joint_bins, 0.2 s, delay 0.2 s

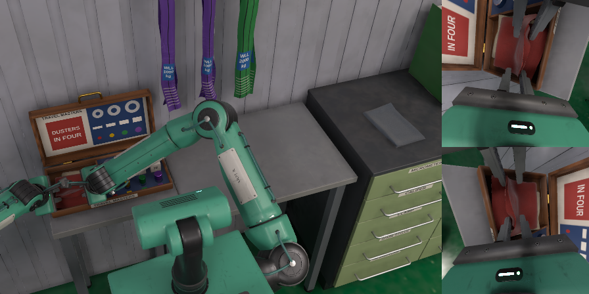R joints 125 -4 -127 96 -104 41 19, 628 141 53, 60 25 -76, 79 -3 61, 20. L joints 117 57 -122 114 79 -39 -36, 638 228 54, 55 -36 -75, -79 5 -61, 20. Torso joints 461. Base. Camera -485 195 1282, 64 -30 -70, -40 -92 3

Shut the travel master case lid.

133 131 131 136 130 131 130 47 133 134 130 135 131 122 126 46 128 128 128 128
